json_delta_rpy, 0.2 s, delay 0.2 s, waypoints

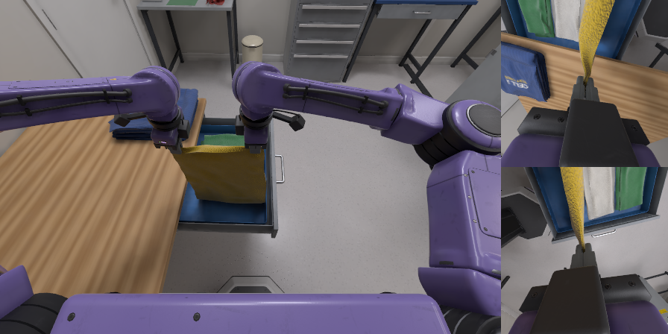R 470 -13 1059, 15 0 -99, 99 -3 15, 4. L 480 206 1045, 16 15 -98, -99 5 -15, 6. Base. Head 0 56. Camera 121 0 1481, 56 0 -83, 0 -100 0

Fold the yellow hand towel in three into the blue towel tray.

{"right": {"position": {"x": -35.2, "y": 1.7, "z": -46.3}, "rotation": {"roll": -0.1, "pitch": -1.3, "yaw": -0.5}, "grip": 0.00}, "left": {"position": {"x": -37.6, "y": 0.5, "z": -46.5}, "rotation": {"roll": -1.6, "pitch": -1.3, "yaw": -0.4}}, "head": {"pan": 0.2, "tilt": -0.1}}
